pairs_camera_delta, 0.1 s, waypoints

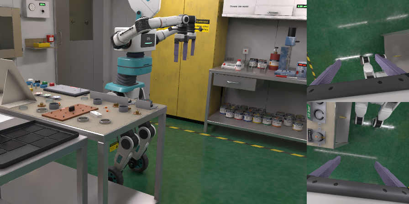R 179 -284 2062, -5 97 25, 48 -20 85, 128. L 271 -362 2369, -5 97 25, -48 20 -85, 128. Base. Camera 512, 5 -97 -25

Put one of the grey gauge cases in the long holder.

R: position x=+1 y=+0 z=+0 rotation rx=+0.0 ry=+0.0 rz=+0.1 | L: position x=+1 y=+1 z=+0 rotation rx=+0.0 ry=+0.0 rz=+0.1 | base forward=-46 left=+1 turn_left=-0.8
